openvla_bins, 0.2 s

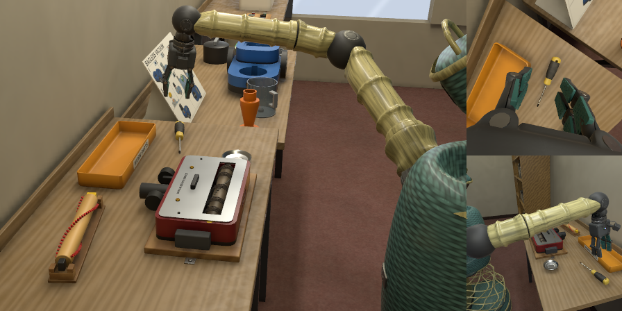R -178 -208 1819, -18 82 54, 97 7 21, 56. Camera 744, 2 -90 -44

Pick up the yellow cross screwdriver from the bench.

125 150 155 109 141 113 127
